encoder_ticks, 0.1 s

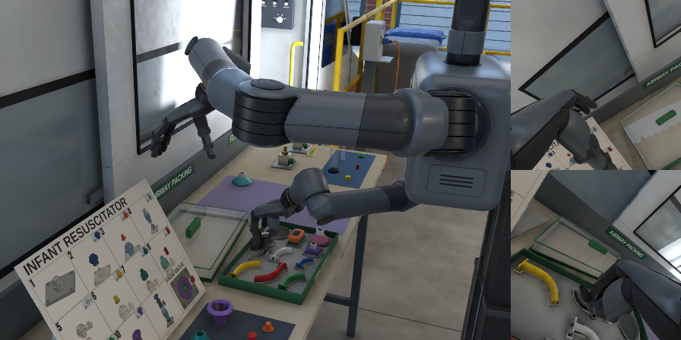R joints -11 18 -39 112 -30 -72 64, 450 -152 901, 8 -4 -100, 93 -35 8, 3, tips 16 37 123, 24 55 125, 6 57 124, -13 42 57. L joints 85 44 -68 89 -119 77 -115, 606 -7 1181, 0 0 -100, -100 0 0, 96, tips 17 13 122, 29 -106 123, 6 -107 125, -18 -107 121. Torso joints 800. Camera 185 1162 1624, 20 -91 -37, -97 -23 3
1921,2254,1609,3325,1707,1226,2781,3,16,37,123,24,55,125,6,57,124,-13,42,57,3018,2549,1270,3059,689,2926,736,96,17,13,122,29,-106,123,6,-107,125,-18,-107,121,800

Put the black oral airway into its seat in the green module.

1925,2238,1613,3301,1706,1224,2797,0,19,51,118,23,47,122,6,51,122,-13,41,57,3018,2549,1270,3059,689,2926,736,96,17,13,122,29,-106,123,6,-107,125,-18,-107,121,800
